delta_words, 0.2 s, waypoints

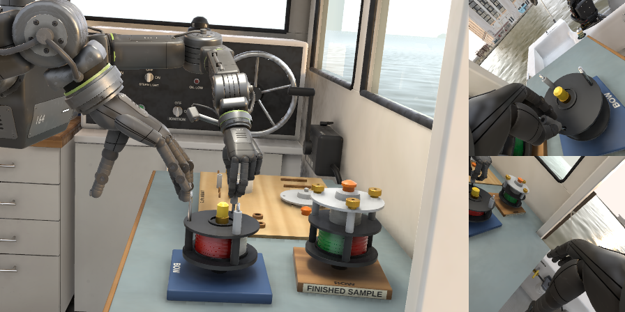R -97 198 643, 0 100 1, 97 0 23, 81, tips 13 -10 103, 18 89 104, 3 90 105, -11 90 102, -24 88 86. L 21 308 1036, 2 100 -1, -30 1 95, 6, tips 13 -29 104, 20 -46 106, 6 -50 105, -8 -36 48, -18 -35 44. Base. Camera 467, 2 23 97, 100 -7 0

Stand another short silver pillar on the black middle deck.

R right 0 L right 1 down 10 tipaway 0 close 6t501493498i499504499m499504499r500500500l500500500 B500500500
